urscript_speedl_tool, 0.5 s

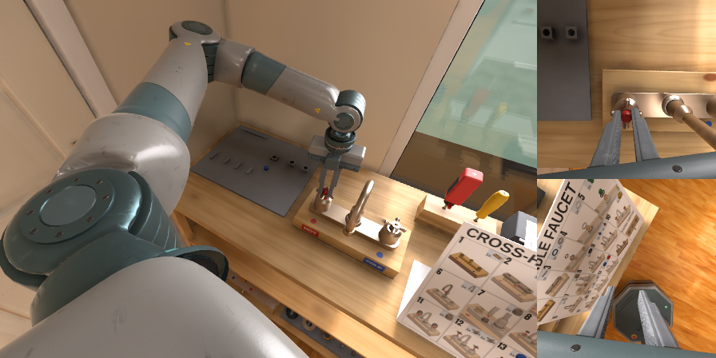R 487 398 -5, 0 100 0, -21 0 -98, 40. L 165 559 458, 0 100 0, 92 0 -39, 17. Base. Head 47 48. Camera 705, 0 75 67, 100 0 0

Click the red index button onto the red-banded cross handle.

speedl(in_tool([0.000, 0.001, 0.000, 0.00, 0.00, 0.00]), a=5) # right
rq_move(176) # right
speedl(in_tool([0.000, 0.000, 0.000, 0.00, 0.00, 0.00]), a=5) # left
rq_move(202) # left
set_base([0.000, 0.000, 0.000])
set_head([0.00, 0.00])
